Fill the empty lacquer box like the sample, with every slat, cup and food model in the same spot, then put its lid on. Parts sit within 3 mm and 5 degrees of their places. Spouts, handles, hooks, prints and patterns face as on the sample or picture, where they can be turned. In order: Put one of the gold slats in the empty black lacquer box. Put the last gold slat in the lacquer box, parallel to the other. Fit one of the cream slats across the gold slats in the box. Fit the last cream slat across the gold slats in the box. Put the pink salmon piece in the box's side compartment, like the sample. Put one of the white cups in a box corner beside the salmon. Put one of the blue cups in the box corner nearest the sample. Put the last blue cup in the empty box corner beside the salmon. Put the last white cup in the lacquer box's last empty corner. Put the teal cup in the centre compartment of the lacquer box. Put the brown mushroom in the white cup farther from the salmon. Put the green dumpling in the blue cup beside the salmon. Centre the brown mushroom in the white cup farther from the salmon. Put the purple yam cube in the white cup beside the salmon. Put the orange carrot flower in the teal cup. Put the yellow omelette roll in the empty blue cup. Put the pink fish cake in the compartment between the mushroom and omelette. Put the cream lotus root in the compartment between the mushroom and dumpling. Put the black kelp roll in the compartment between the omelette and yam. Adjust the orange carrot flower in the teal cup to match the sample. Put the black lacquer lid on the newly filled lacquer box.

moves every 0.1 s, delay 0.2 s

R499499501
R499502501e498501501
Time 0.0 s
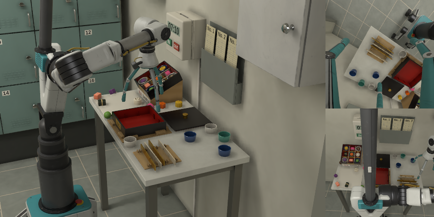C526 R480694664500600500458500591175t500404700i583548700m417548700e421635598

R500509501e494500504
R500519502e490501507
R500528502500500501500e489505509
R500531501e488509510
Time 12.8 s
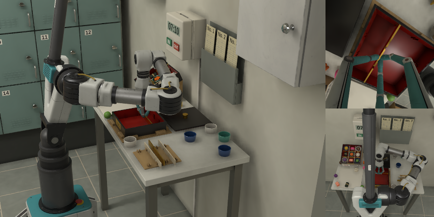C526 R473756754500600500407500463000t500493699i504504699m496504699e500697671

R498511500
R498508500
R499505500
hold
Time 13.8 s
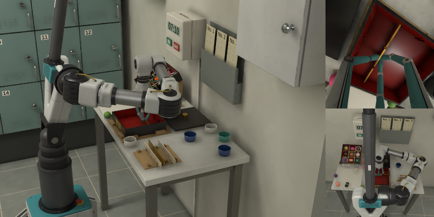C526 R473761754501600500407501463000t500493699i504504699m496504699e500699670

Rt500498500i502500500m499500500
Rt500495500i506502500m495502500
R499499501t500494500i507503500m493503500
Rt500497500i505502500m495502500
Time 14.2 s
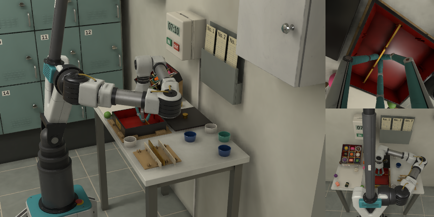C526 R473761754501600500407500463005t500490699i506506699m494506700e499700670

Ri502500500m498500500
hold
hold
R499495500t500501501
R499490500
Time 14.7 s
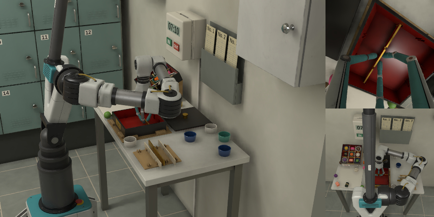C526 R473761754501600500407500463016t500485699i513507699m488507700e500700670

R499484499
R499479495
R502475483
R505473468500501500500
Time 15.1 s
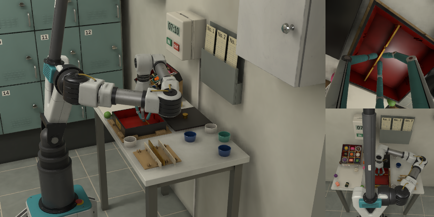C526 R473757753501600500407501463016t500486700i513507699m488507700e500698670

R508475452
R510480441
R511486435e473492425
R511489433500501500500
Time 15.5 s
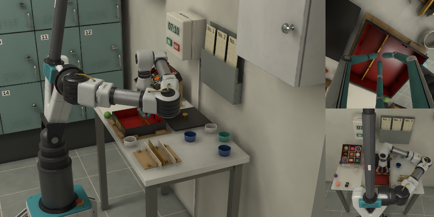C526 R475750743501600500407501463016t500486700i513507699m488507700e498695661

R511491433
R511492433
R512493433499501500500
R512493432
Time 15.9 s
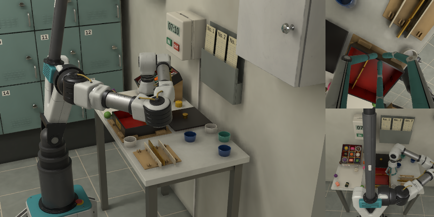C526 R479747722501600501407501464016t500486700i513507699m488507700e488693637

R512493432
R511495433499501500500
R510500437
R509505445
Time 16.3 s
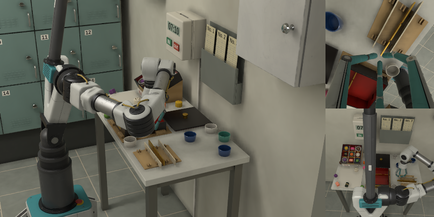C526 R484745697501600501406501465016t500486700i513507699m488507700e467691611

R506509461
R503512477
R501509491
R500505497
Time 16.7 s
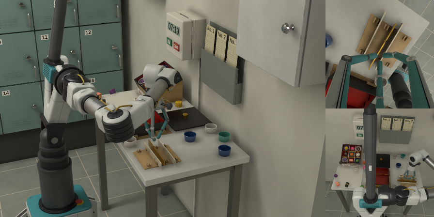C526 R486747683500600500406500465016t500486700i513507699m488507700e454689602

hold
hold
R499499501
hold
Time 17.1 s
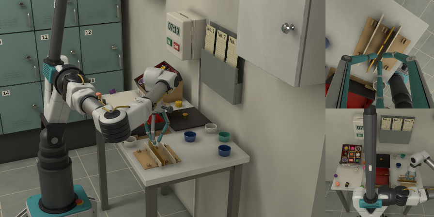C526 R487749681501600500406500465016t500486700i513507699m488507700e451689601

hold
R499503501
R499508501
R499517502
R499524502
R499525501501500500500
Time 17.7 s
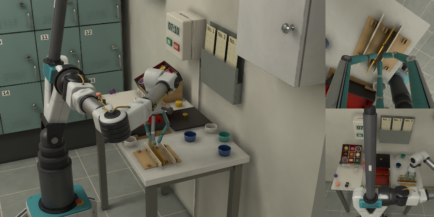C526 R487751681500600500406500466016t500486700i513507699m488507700e451689601

R499522501
R499516501
R499512501500500500500
hold
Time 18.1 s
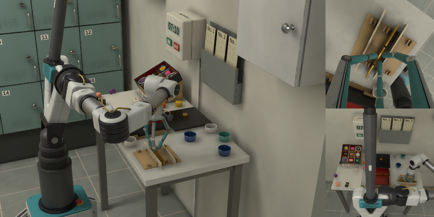C526 R487759682500600501406500466016t500486700i513507699m488507700e450689600

hold
hold
hold
Rt500504500i498499500m502498500
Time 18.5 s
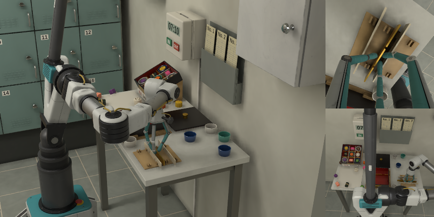C526 R487761682500600501406500466016t500486700i513507699m488507700e450689600

Rt500506500i496498500m504497500
Rt500506500i496498500m504497500
Rt500506500i496497500m505498500
Rt500501499i496497500m500500499
Ri495497500
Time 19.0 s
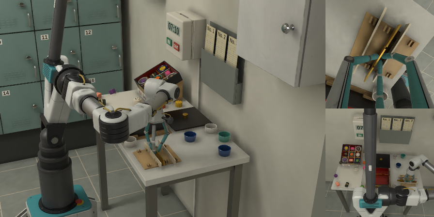C526 R487761682500600501406500466007t500491701i509506700m491506700e450689600

Ri495496500m499500500
Rt500508498i495496497m507495498
Rt500518493i485490491m519488492
Rt500526489i475484485m527483486
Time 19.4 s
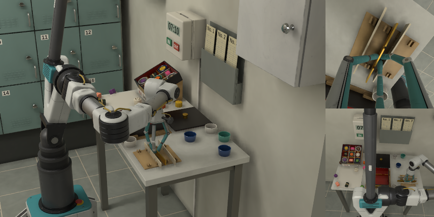C526 R487761682500600501406500466005t500490700i505504700m491506699e450689600

Rt500526488i473481484m525482486
R499493501t500525489
R498486502i475481485m526482485
R495475509t500524490
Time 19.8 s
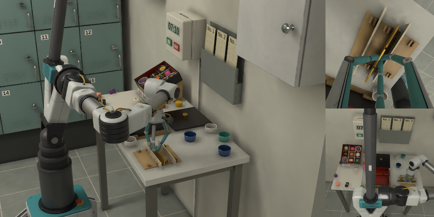C526 R487761682500600501406500466000t500494699i504505699m496505698e450689600

R490467518
R483465534501500500500
R477469548501499501500e542505527
R473475559502499501500i475480485e552504540
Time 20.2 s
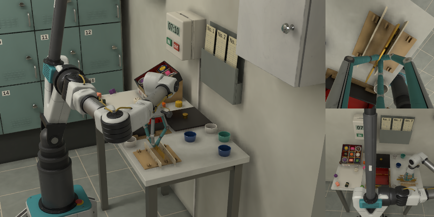C526 R485753686500600501406501466000t500494699i504504699m497505698e455690603

R470481564e557502548
R469484566502499501500
R468487567502499501500
R469487567502499501500
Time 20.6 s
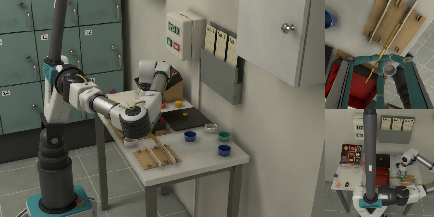C526 R478746703500600502406500465000t500494699i504504699m497505698e468691613

R468488567502499501500
R468488567503499501500e541495573
R468491566i475479485
R470496562502499501500
